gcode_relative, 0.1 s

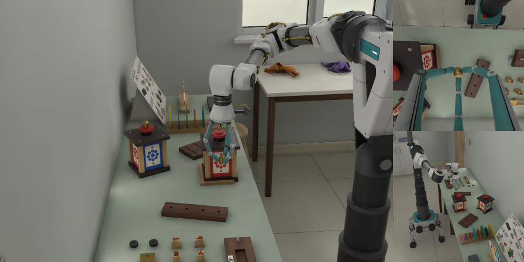R 406 -279 158, 1 0 -100, 48 88 0, 19, tips 0 -17 199, 13 8 199, -14 8 199. Base. Camera 554 1106 872, -4 -92 -40, -100 6 -3

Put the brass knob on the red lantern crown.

G91 G1 X-0.1 Y-3.7 Z14.7 A0.1 B-0.4 C3.9 S4.1
